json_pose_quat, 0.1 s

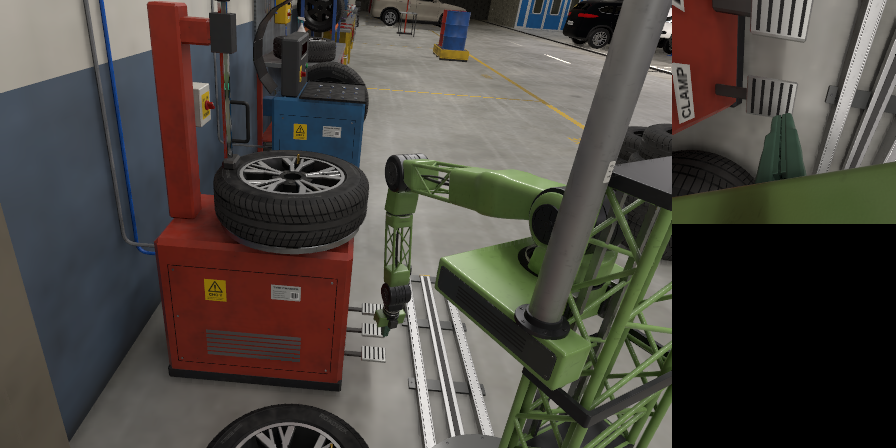R 732 -83 264, 17 -2 -98, -12 -99 0, 0. Base. Camera -456 828 1500, 78 -43 -45, -45 -89 6
{"arm": {"position": [0.732, -0.083, 0.264], "rotation": [0.006, 0.994, -0.061, 0.087], "gripper": 0.000}, "base": [0.000, 0.000, 0.000]}

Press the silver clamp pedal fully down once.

{"arm": {"position": [0.732, -0.083, 0.246]}}
